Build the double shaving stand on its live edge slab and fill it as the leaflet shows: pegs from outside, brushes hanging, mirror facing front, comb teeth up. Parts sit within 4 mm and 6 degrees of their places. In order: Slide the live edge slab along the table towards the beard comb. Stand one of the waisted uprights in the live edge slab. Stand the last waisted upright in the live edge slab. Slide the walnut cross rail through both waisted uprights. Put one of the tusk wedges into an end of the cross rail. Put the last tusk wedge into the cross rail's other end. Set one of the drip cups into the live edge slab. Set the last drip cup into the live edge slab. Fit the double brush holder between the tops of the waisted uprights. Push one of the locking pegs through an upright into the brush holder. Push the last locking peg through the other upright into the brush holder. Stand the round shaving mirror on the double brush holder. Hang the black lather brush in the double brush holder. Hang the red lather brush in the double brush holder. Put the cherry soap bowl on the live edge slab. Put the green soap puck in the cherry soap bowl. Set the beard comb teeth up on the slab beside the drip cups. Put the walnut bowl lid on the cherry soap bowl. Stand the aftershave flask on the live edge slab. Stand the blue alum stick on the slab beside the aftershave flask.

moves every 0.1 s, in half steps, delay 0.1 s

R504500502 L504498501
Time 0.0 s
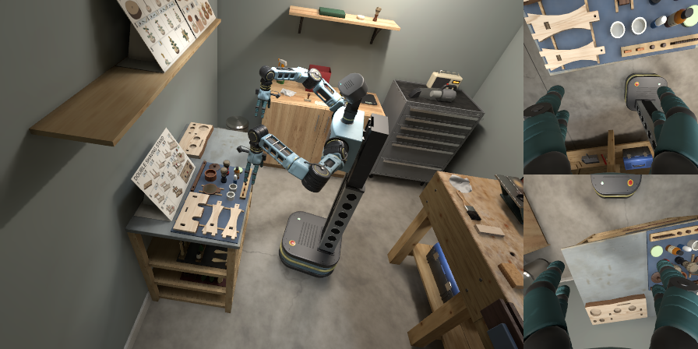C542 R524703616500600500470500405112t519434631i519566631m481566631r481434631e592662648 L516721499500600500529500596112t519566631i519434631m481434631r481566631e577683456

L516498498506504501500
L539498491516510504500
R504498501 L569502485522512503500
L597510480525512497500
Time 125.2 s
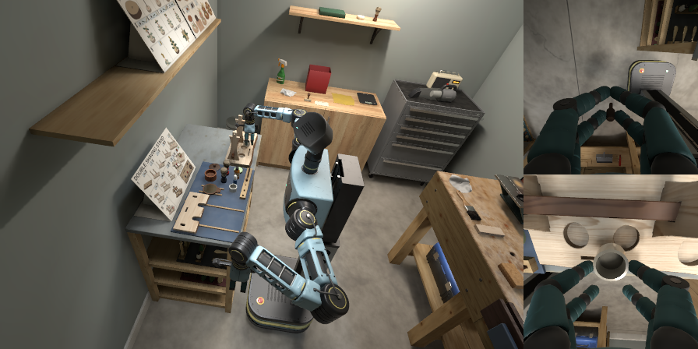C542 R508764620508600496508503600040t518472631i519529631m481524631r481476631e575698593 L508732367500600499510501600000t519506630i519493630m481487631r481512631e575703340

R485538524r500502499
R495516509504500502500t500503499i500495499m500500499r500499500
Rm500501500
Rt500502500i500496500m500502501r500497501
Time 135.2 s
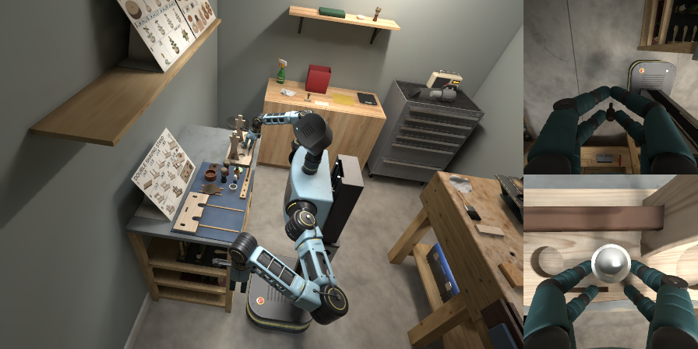C542 R506776625475597506512497599040t518473632i519529631m481526630r481475631e586697591 L508733367500600499510501600000t519506630i519493630m481487631r481512631e574703340

hold
hold
R500494498r500501500
R502488498
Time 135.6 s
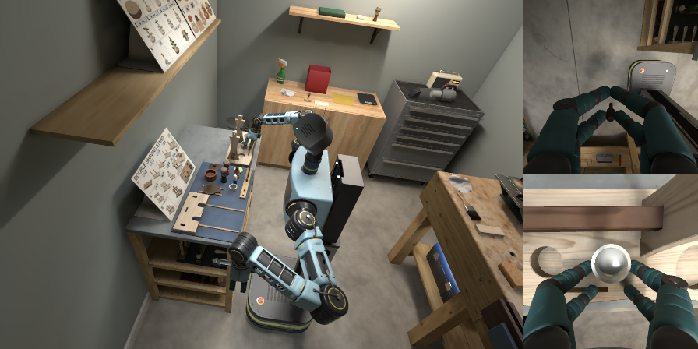C542 R506775625475597506512497599040t518473632i519529631m481526630r481475631e586697591 L508732367500600499510501600000t519506630i519493630m481487631r481512631e574703340

R502488500
hold
hold
R500498498r500499500
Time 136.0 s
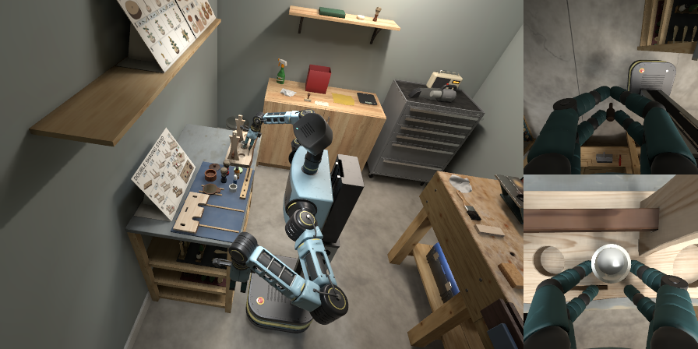C542 R507774625475597506512497599040t518473632i519529631m481526630r481475631e586697591 L508732367500600499510501600000t519506630i519493630m481487631r481512631e574703340

hold
hold
R500504498
R500508498
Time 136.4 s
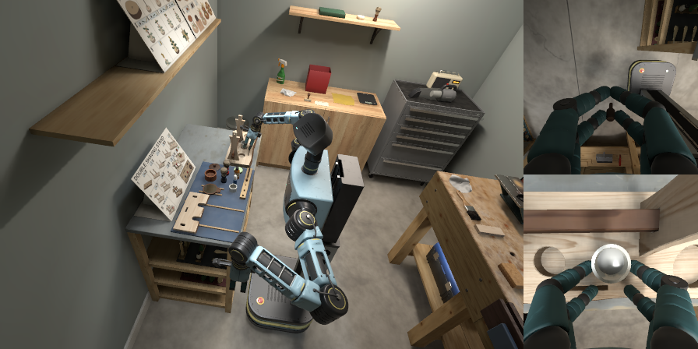C542 R506774625475597506512497599040t518473632i519529631m481526630r481474631e586697591 L508732367500600499510501600000t519506630i519493630m481487631r481512631e574703340

R501512496500498502500r500501500
R501512496
R502512498
R502498500r500499500
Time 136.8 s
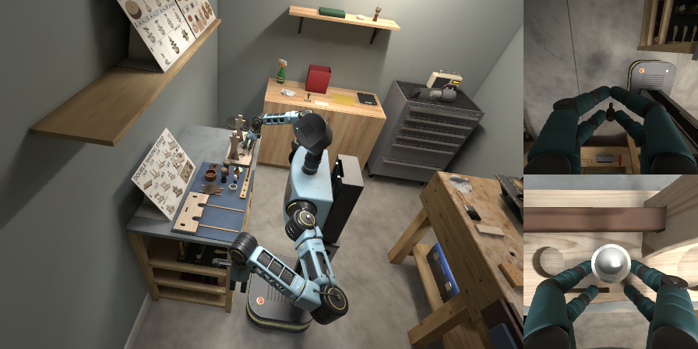C542 R506776624474596506511497599040t518473632i519529631m481526630r481476630e586697591 L508732367500600499510501600000t519506630i519493630m481487631r481512631e574703340

hold
hold
hold
hold
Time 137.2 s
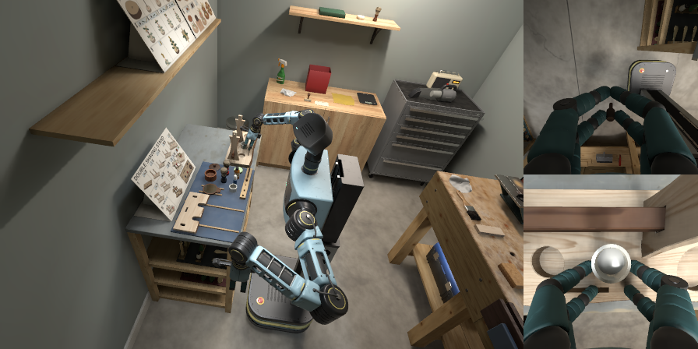C542 R506776624474596506511497599040t518473632i519529631m481526630r481475630e586697591 L508732367500600499510501600000t519506630i519493630m481487631r481512631e574703340

R500498498
R500496498t500503499i500495499m500498500r500502500
R500490498
R502488498
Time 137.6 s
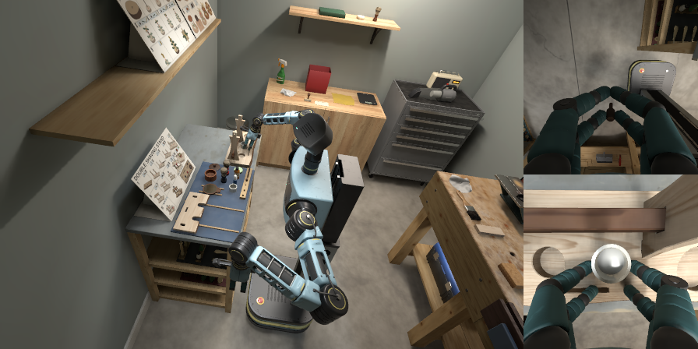C542 R506775624474596506511497599039t518473631i519528631m481525630r481476630e586697591 L508732367500600499510501600000t519506630i519493630m481487631r481512631e574703340

R502490498
Ri500496499r500499500
Rm500501500
Rt500502500
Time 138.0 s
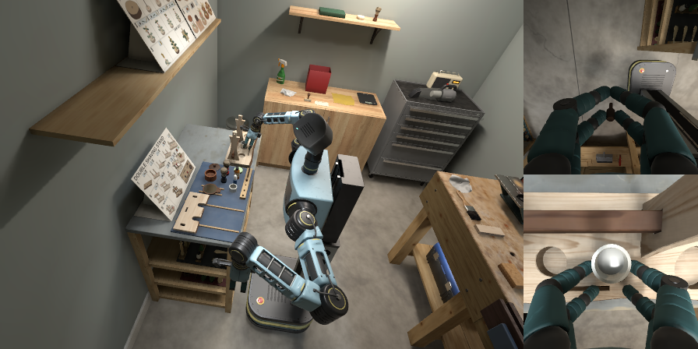C542 R506774624474596506511497599039t518473631i519528631m481524630r481476630e587697591 L508732367500600499510501600000t519506630i519493630m481487631r481512631e574703340

hold
R501498494500500498500
R497498477499500494500m500499500r500501500
R495496459499502492500
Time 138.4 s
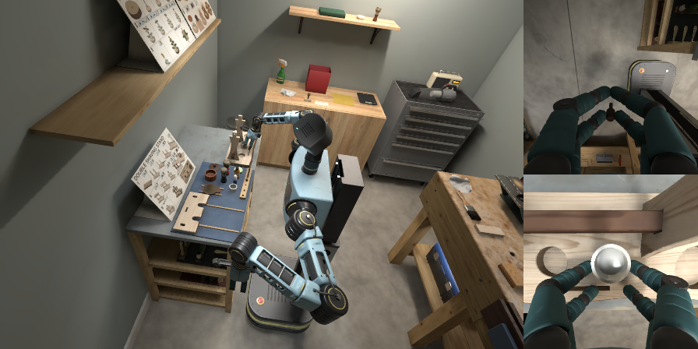C542 R506774624475597506511497599039t518473631i519528631m481525630r481475630e587697591 L508732367500600499510501600000t519506630i519493630m481487631r481512631e574703340

R494496449499502490500
R496498451497500490500
R497506463497500490500m500501500r500499500
R497510477497500492500t500501499i500498499
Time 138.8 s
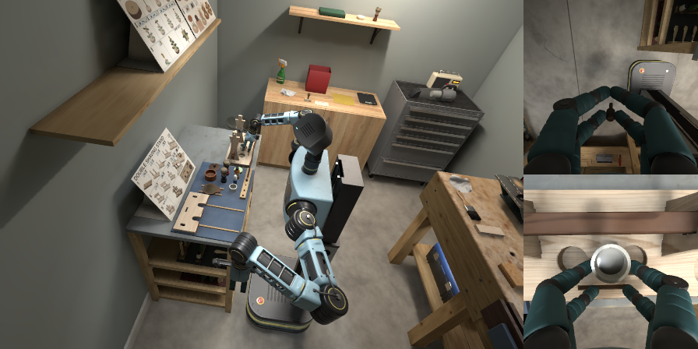C542 R505774615481598505512497599039t518473631i519528631m481524630r481476630e586696592 L508732367500600499510501600000t519506630i519493630m481487631r481512631e574703340

R499508490499500494500t500501500i500499500m500501500r500499500
Rt500498500i500502500m500501500r500499500
R502500498t500496500i500504500m500504500r500496500
Rt500493500i500507500m500508500r500492500
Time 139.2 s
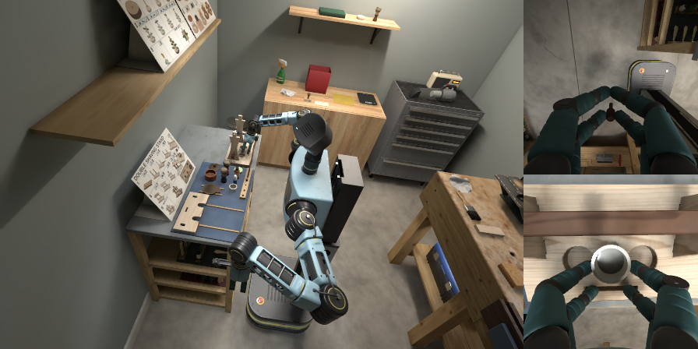C542 R505775614484599504512498599042t518471631i519529631m481525630r481475630e583697592 L508732367500600499510501600000t519506630i519493630m481487631r481512631e574703340

Rt500495500i500505500
Ri500502500m500506501r500494501
hold
hold
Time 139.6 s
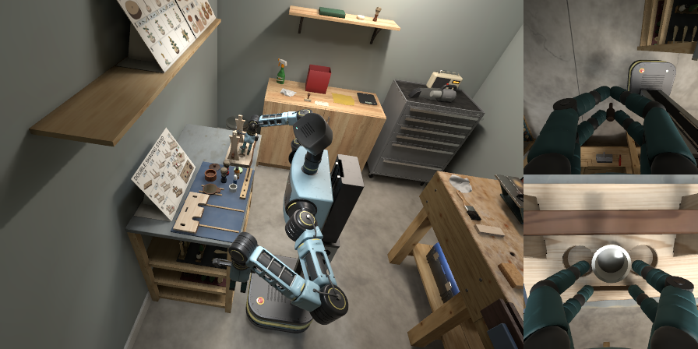C542 R505775613484599504511498599052t518466631i519534631m481533631r481467631e583697592 L508732367500600499510501600000t519506630i519493630m481487631r481512631e574703340

Rm500501500
hold
hold
R500496500499500496500
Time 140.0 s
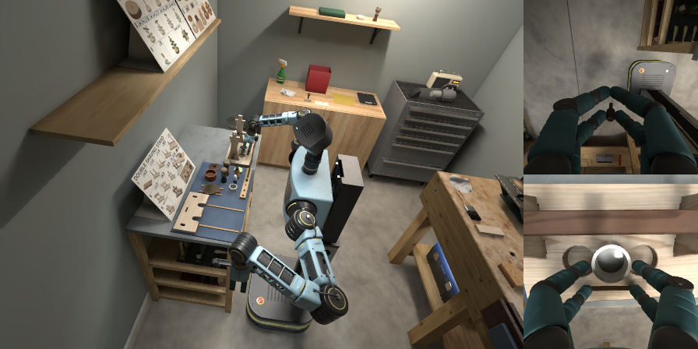C542 R505775613484599504511498599052t518466631i519534631m481534631r481466631e583697592 L508732367500600499510501600000t519506630i519493630m481487631r481512631e574703340

R498494500499500490500
R496492499498500486500
R496492499498500486500
R496492499498500486500
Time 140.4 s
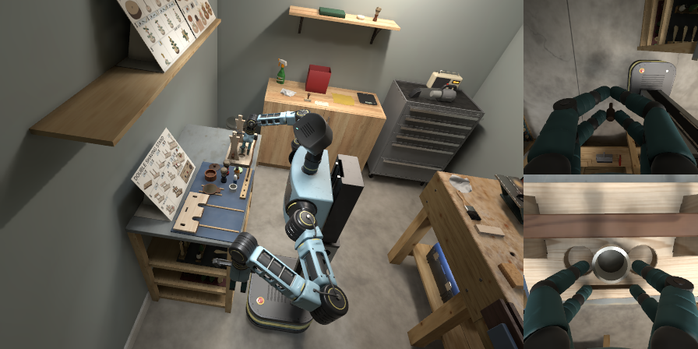C542 R504774614490599503511498599052t518466631i519534631m481534631r481466631e581698592 L508732367500600499510501600000t519506630i519493630m481487631r481512631e574703340

R498492500498500486500
R498492500498500486500
R498492500498500486500
R498492500498500486500
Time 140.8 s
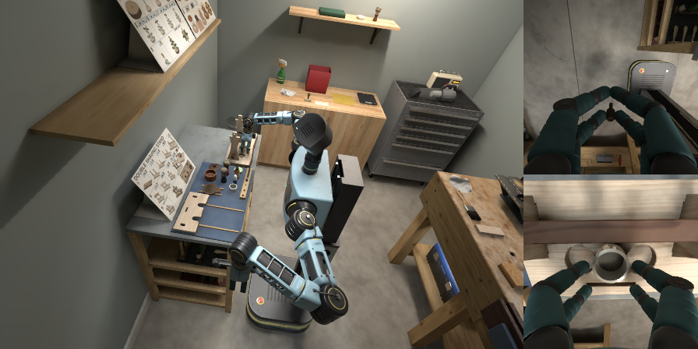C542 R504773614499600501511499599052t518466631i519534631m481534631r481466631e576699593 L508732367500600499510501600000t519506630i519493630m481487631r481512631e574703340

R498492500498500486500
R498494500497500490500
hold
hold
